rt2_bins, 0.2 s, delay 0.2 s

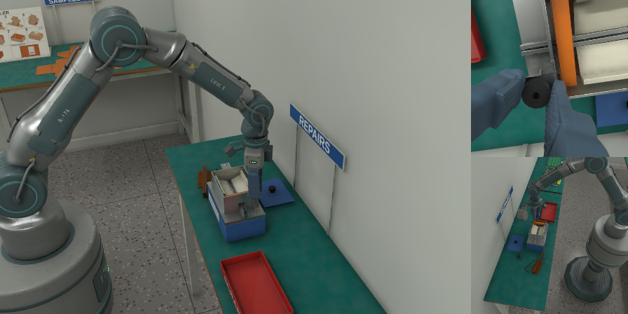R 600 111 153, -1 0 -100, 27 96 0, 25. Base. Camera 438 -901 898, 9 84 -53, 99 -13 -3

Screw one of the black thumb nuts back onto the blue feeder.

0 131 125 128 128 129 43 200 128 128 128
